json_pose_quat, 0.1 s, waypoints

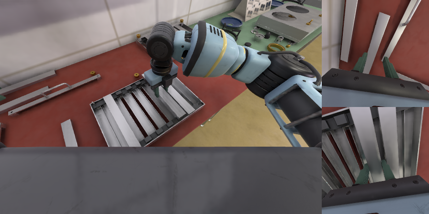R 476 -2 53, 0 0 -100, 58 -82 0, 36. L 443 629 90, 11 9 -99, -73 -66 -14, 46. Base. Head 0 60. Camera 189 0 419, 50 0 -87, 0 -100 0
{"right": {"position": [0.476, -0.002, 0.053], "rotation": [0.000, -0.953, -0.304, -0.002], "gripper": 0.036}, "left": {"position": [0.443, 0.629, 0.090], "rotation": [0.064, -0.912, 0.405, -0.033], "gripper": 0.046}, "base": [0.000, 0.000, 0.000], "head": [-0.001, 1.048]}

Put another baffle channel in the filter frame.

{"right": {"position": [0.476, -0.002, 0.052], "gripper": 0.027}, "left": {"position": [0.448, 0.653, 0.092], "rotation": [0.068, -0.895, 0.440, -0.038]}, "base": [0.000, 0.000, -0.001], "head": [-0.002, 1.046]}
